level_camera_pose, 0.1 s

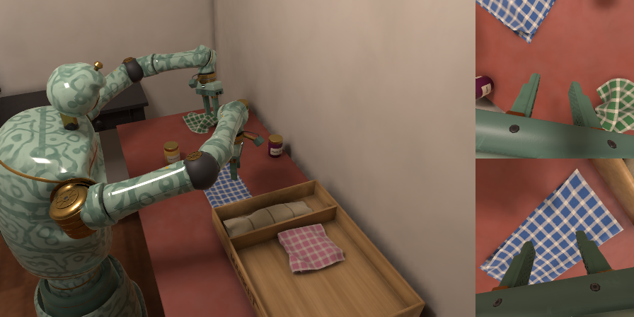R -13 809 1016, 3 100 -3, -14 -2 -99, 56. L -103 760 1313, 11 96 -26, -67 26 69, 40. Base. Camera 906, 0 60 80, 100 1 0
R497702504503600497486498401056 L474690578511596474433526569040 B500500500

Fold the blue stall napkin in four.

R493702506503600498502498400056 L471688582511597479442524578040
